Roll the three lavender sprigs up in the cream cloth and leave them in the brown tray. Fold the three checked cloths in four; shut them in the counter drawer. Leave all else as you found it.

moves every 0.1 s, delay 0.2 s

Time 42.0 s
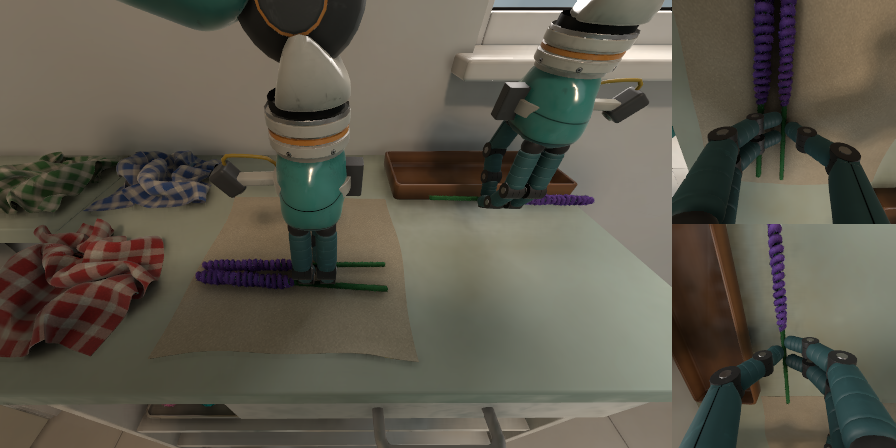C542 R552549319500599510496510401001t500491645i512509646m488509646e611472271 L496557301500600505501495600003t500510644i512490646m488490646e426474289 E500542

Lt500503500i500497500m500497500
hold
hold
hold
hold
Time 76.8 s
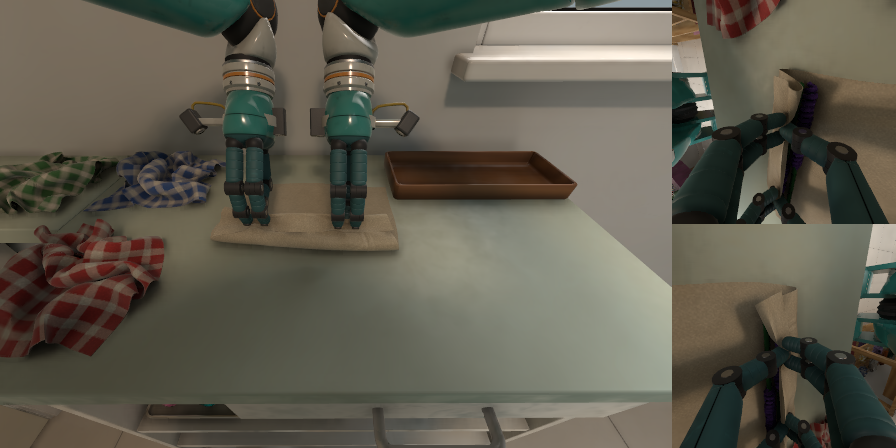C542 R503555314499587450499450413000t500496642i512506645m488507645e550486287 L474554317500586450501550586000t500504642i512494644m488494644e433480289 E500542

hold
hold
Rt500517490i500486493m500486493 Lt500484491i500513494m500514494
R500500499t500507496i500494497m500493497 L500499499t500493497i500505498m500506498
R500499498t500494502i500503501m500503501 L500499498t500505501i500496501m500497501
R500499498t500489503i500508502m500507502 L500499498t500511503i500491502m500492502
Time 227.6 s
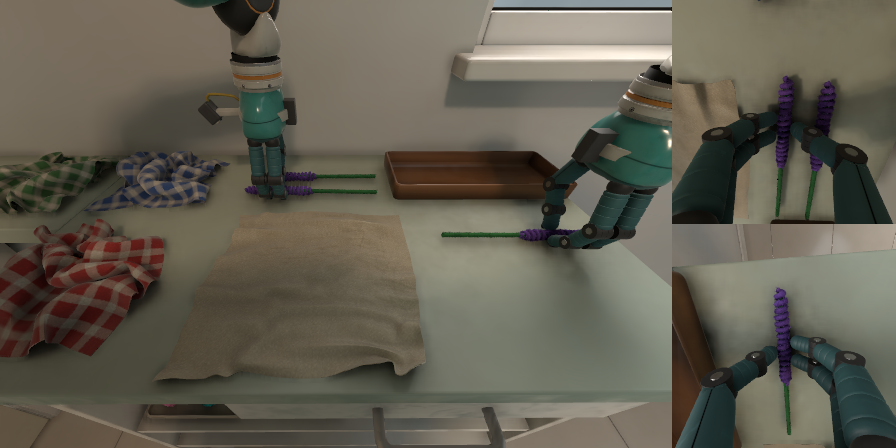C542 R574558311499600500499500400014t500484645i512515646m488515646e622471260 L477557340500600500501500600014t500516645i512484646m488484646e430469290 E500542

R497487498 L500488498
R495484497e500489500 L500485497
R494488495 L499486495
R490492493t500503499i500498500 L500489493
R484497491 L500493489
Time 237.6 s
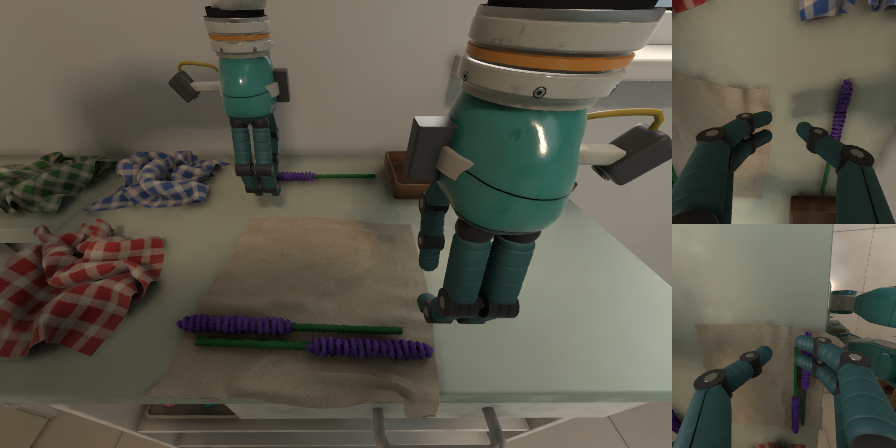C542 R522545283500600500499500400025t500478645i512520646m488520646e596475281 L477547332500600502500498600026t500522646i512479646m488479646e422458289 E500542

L500502523
L500505518502500500500
L501508516
L501510514502499500500
L501510510
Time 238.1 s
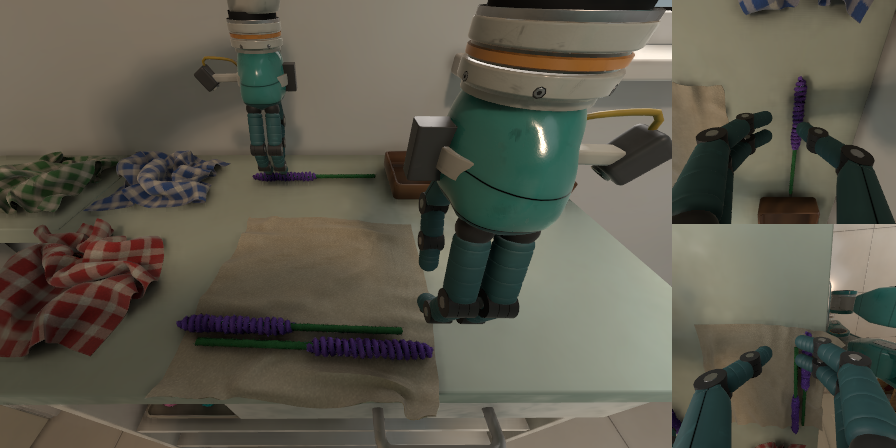C542 R522545283500600500499500400025t500478645i512520646m488520646e596475281 L477548346500600504500496600026t500523646i512479646m488479646e431464291 E500542

L500508507
hold
L500502501
hold
hold
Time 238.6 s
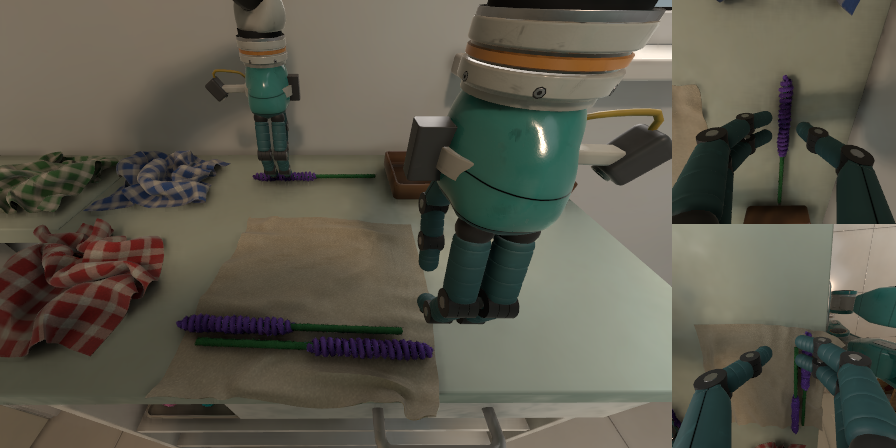C542 R522545283500600500499500400025t500478645i512520646m488520646e596475281 L477552350500600505499495600026t500523646i512479646m488479646e436469291 E500542

L500503500
L500506500
L500509500
L500509501
L500507501
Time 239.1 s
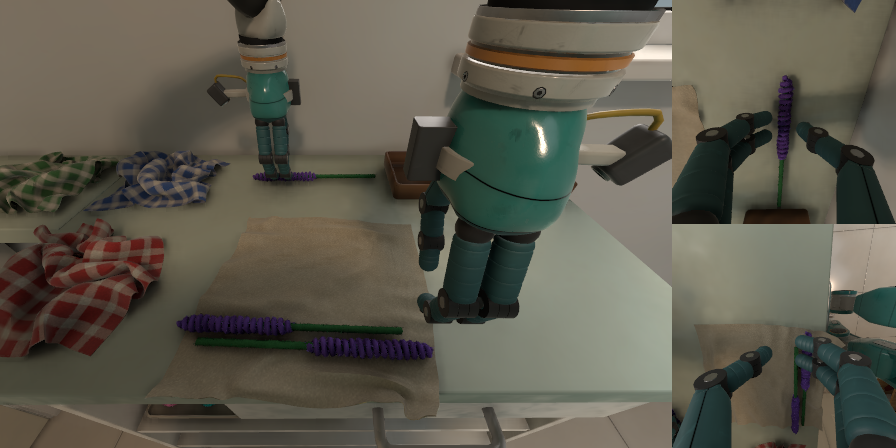C542 R522545283500600500499500400025t500478645i512520646m488520646e596475281 L477554351500600505499495600026t500523646i512479646m488479646e436470291 E500542

L500505501
hold
L500501500
hold
Lt500496499i500502499m500502499
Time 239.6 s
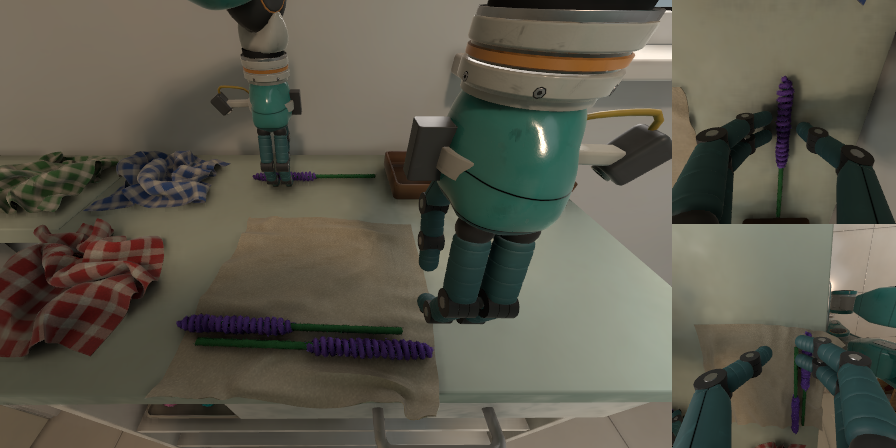C542 R522545283500600500499500400025t500478645i512520646m488520646e596475281 L477557351500600505499495600026t500523646i512479646m488479646e438472291 E500542

Lt500497500i500502500m500502500
Lt500497499
Lt500497499i500503500m500503500
Lt500499500i500501500m500501500
Lt500497499i500502499m500502499
Lt500501501i500500501m500500501
Lt500498500i500502500m500502500
Lt500499501
Lt500498499
Lt500497499i500503499m500503499
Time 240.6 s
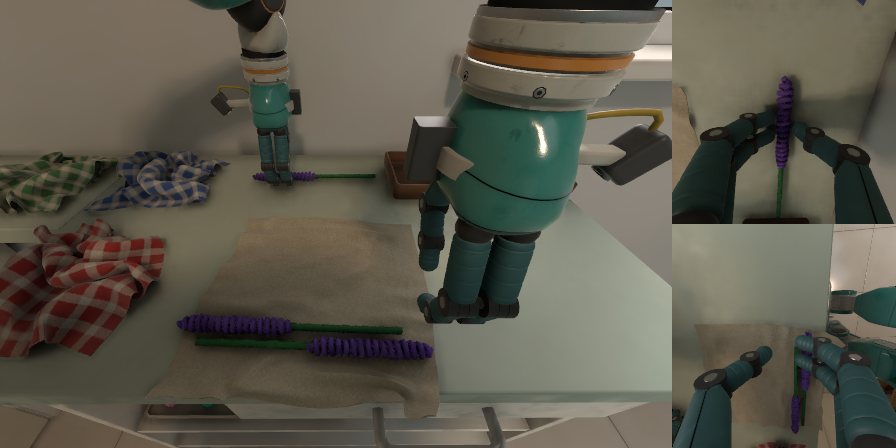C542 R522545283500600500499500400025t500478645i512520646m488520646e596475281 L477557351500600505499495600018t500518645i512483647m488483646e437472291 E500542

Lt500496499
hold
hold
Li500503499m500503499
hold
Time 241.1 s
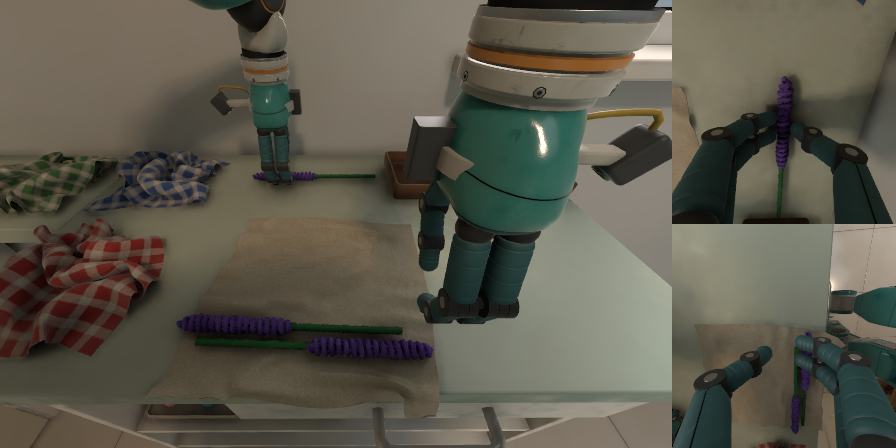C542 R522545283500600500499500400025t500478645i512520646m488520646e596475281 L477557351500600505499495600015t500516645i512484646m488484646e437472291 E500542

hold
L500494499
L500488497
L500485496
L499486494500501500500
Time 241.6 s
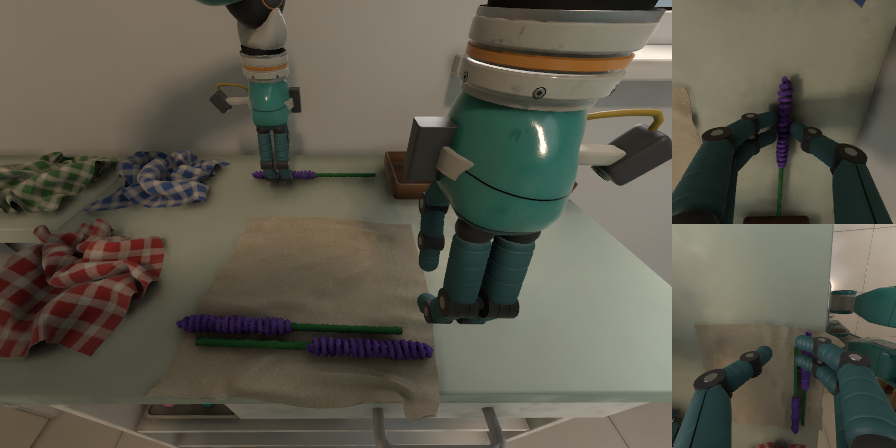C542 R522545283500600500499500400025t500478645i512520646m488520646e596475281 L477555351500600505499495600014t500515645i512485646m488485646e437472291 E500542

L500490488i500502500
L500494483
L500496476499501500500m500502500
L500497469498501500500e483484497
L500498462498501500500
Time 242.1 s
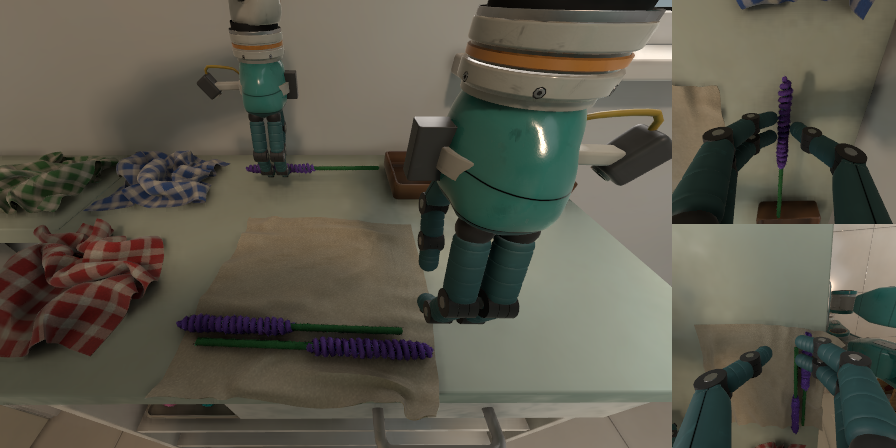C542 R522545283500600500499500400025t500478645i512520646m488520646e596475281 L478550344500600505500495600013t500515645i512485646m488485646e431465291 E500542

L501497457t500497499
L501498455498501500500i500502499m500503499
L502498454498501500500
L501499453498501500500
L501498454498501500500
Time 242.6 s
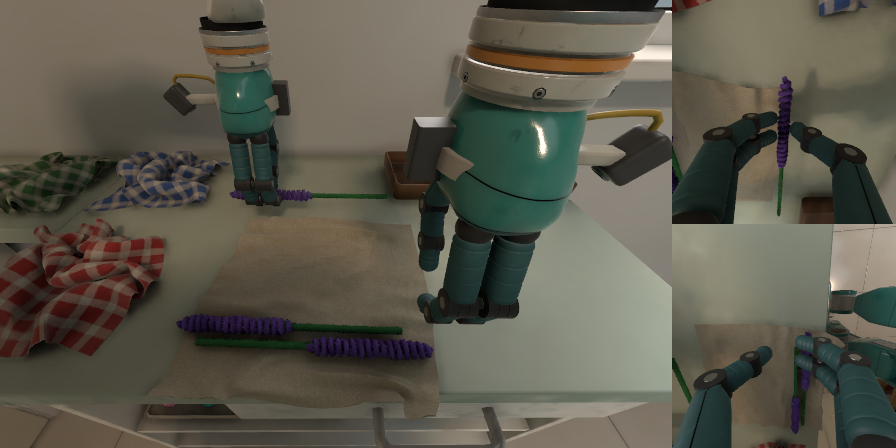C542 R522545283500600500499500400025t500478645i512520646m488520646e596475281 L478548322500600503502497600013t500515645i512485646m488485646e421457288 E500542

L501498458498501500500
L501499463498501500500
L501500470
L501500477e500495499
L501502483499500500500
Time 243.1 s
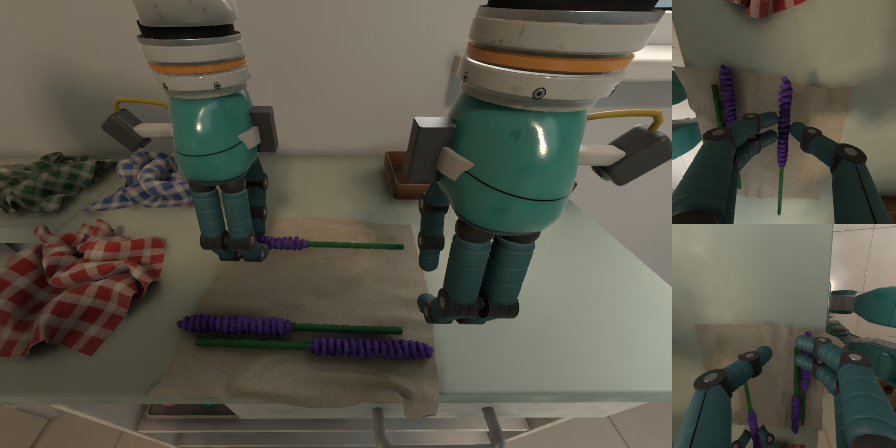C542 R522545283500600500499500400025t500478645i512520646m488520646e596475281 L478548300500600501504499600012t500515645i512485646m488486646e415452286 E500542

L501504488499501500500
L500508490
L500510492
L500511494
L500511495
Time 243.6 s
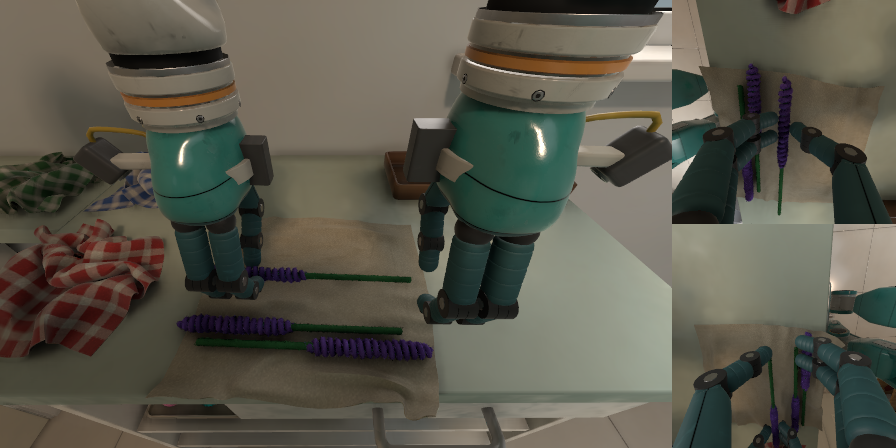C542 R522546283500600500499500400025t500478645i512520646m488520646e596475281 L479550292500600500504500600012t500515645i512485646m488486646e415452286 E500542

L500510497
L500508499
hold
L500501500
hold
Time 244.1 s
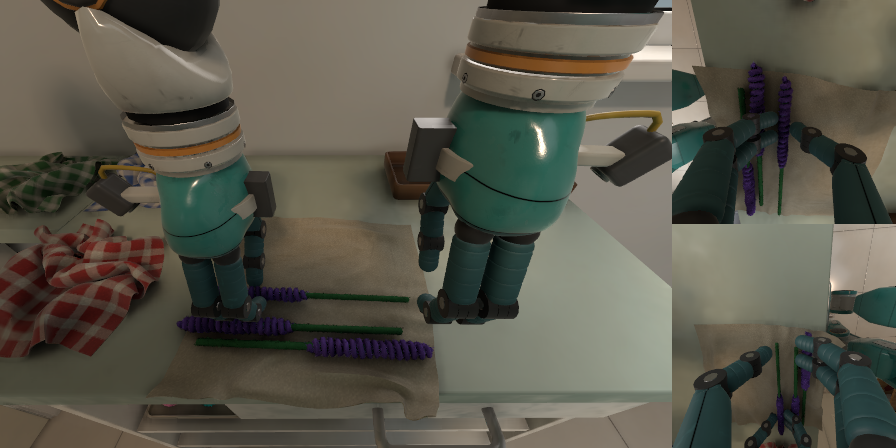C542 R522546283500600500499500400025t500478645i512520646m488520646e596475281 L479556290500600500504500600012t500515645i512485646m488486646e416456287 E500542

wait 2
L500500501i500501500m500502500
L500500502t500499500m500501500
L500500503t500501500i500499500m500499500
Lt500503500i500498500m500498500
L500500502t500504500i500496500m500496500
L500495501
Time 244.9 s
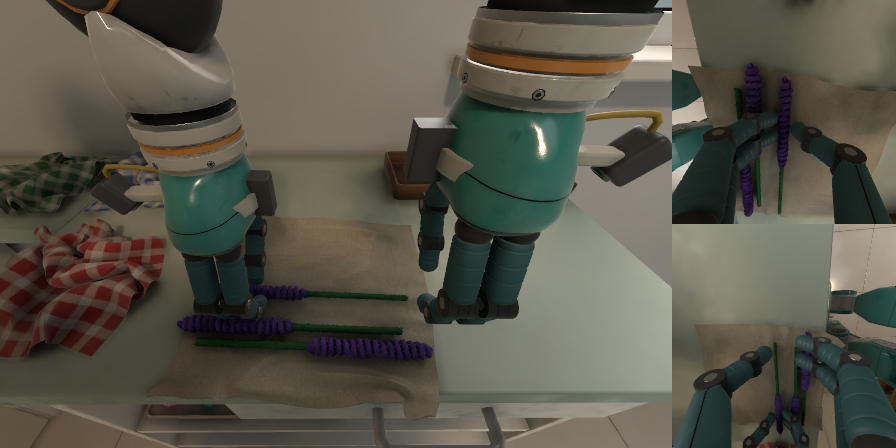C542 R522546283500600500499500400025t500478645i512520646m488520646e596475281 L479556291500600500504500600014t500516645i512485646m488485646e416456287 E500542

L500490501t500503500i500497500m500497500
L499486501t500502500i500498500m500498500
L498485500t500502500m500498500
L494486500
L490488500500499500500i500499500
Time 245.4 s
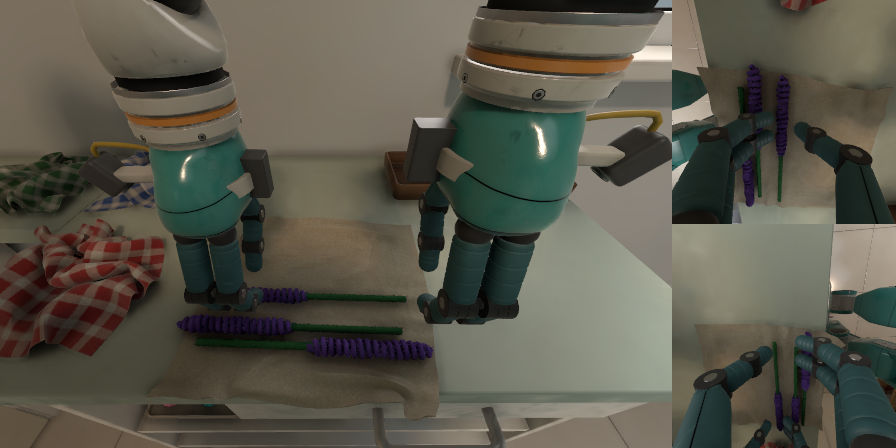C542 R522546283500600500499500400025t500478645i512520646m488520646e596475281 L478551291500600500505500600022t500520645i512481646m488481646e415454286 E500542

L488490500500498500500e490489494
L489493501500497500500
L493496500
hold
hold
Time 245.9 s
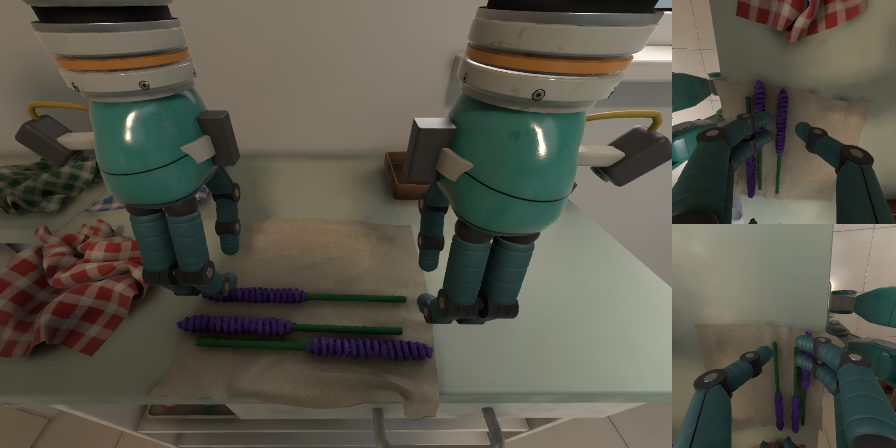C542 R522546283500600500499500400025t500478645i512520646m488520646e596475281 L473546292500600500501500600024t500521645i512480646m488480646e410449284 E500542

hold
B496500500
B484500500
B468500500
B455500500
B449500500
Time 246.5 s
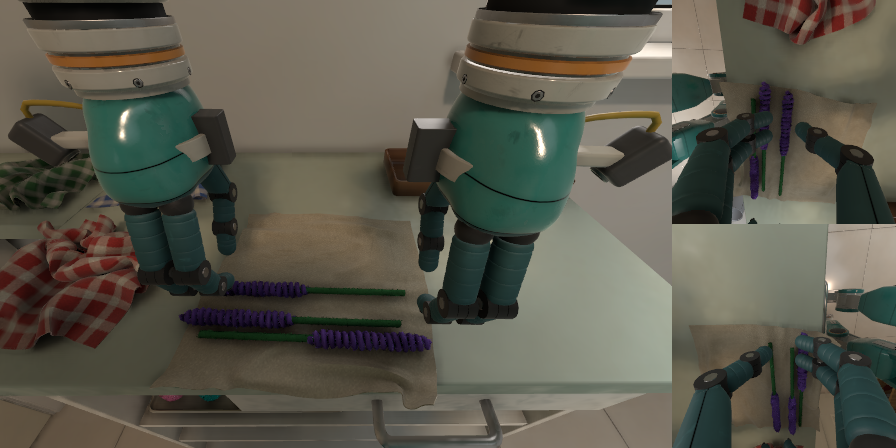C542 R517544280500600499498499400025t500478645i512520646m488520646e591473278 L468544289500600499502501600024t500521645i512480646m488480646e405447282 E500542

B451500500
B461500500
R500501503 B477500500
hold
hold
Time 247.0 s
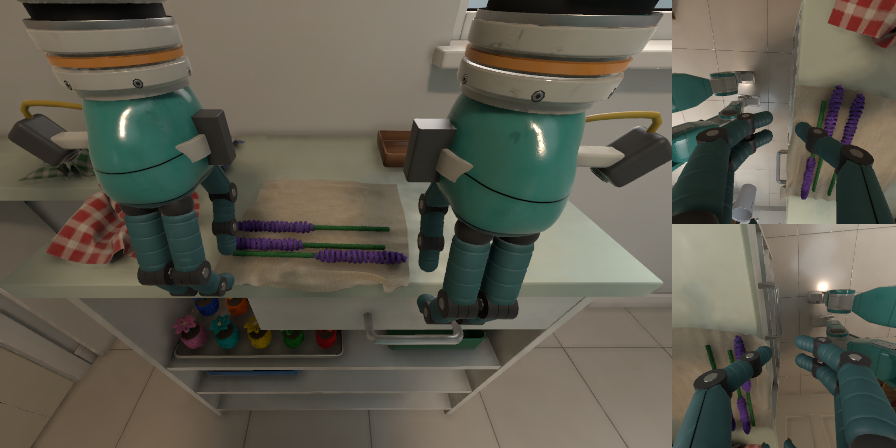C542 R520548281500600501500501400025t500478645i512520646m488520646e594477281 L471548289500600500500500600024t500521645i512480646m488480646e408451282 E500542

hold
hold
hold
hold
hold
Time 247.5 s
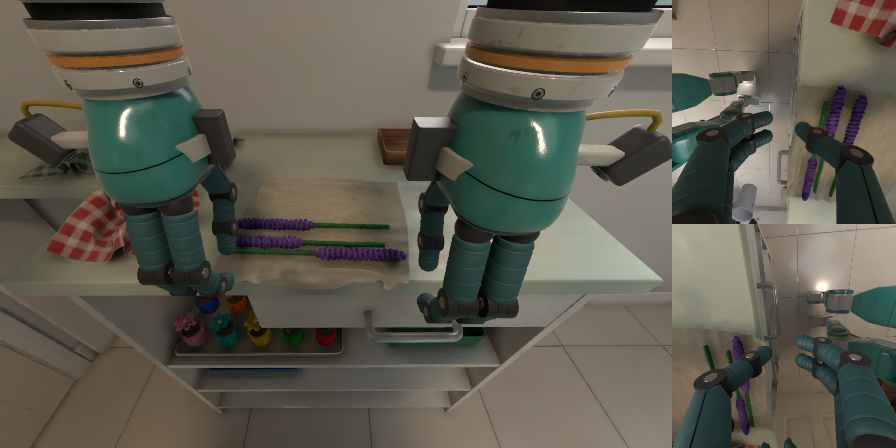C542 R520548281500600500500500400025t500478645i512520646m488520646e594477280 L471548290500600500500500600024t500521645i512480646m488480646e408451281 E500542

hold
hold
hold
R499501501503500500500i500501500m500501500 L499501500503500500500t500501500i500499500m500499500
R498503502507500500500t500499500i500502500m500502500 L497503500507500500500t500502500i500498500m500498500
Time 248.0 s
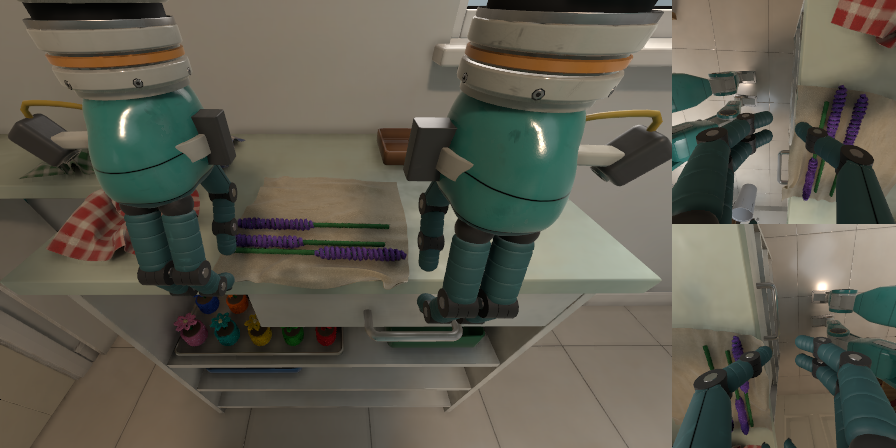C541 R520541277500600500499500400025t500478645i512520646m488520646e594470275 L472541286500600500501500600024t500521645i512480646m488480646e408444277 E500542

R497504502510500500500 L496504500510500500500
R496505502511500500500t500498500i500502500m500502500 L496504500511500500500t500502500m500498500
R496506502513500500500 L496506500513500500500
R496506503514500500500t500498500m500502500 L495507500514500500500t500502500i500498500m500498500
R495507504514500500500i500501500 L495508500514500500500
